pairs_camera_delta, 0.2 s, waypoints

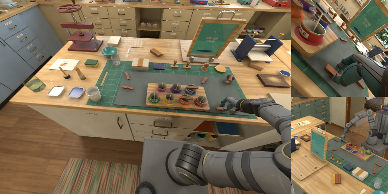R 454 64 627, 0 58 81, 10 -81 58, 11, tips 13 27 104, 20 50 105, 5 51 105. Base. Head 6 54. Camera 572, 0 -58 -81

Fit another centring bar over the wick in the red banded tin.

position x=-9 y=-24 z=-29 rotation rx=+0.0 ry=+0.1 rz=+0.2 grip=-11 thumb thumb_x=+1 thumb_y=+7 thumb_z=-2 index index_x=-1 index_y=-5 index_z=-2 middle middle_x=-1 middle_y=-4 middle_z=-2 | base forward=+0 left=-1 turn_left=+0.0 | head pan=-0.8 tilt=-0.1
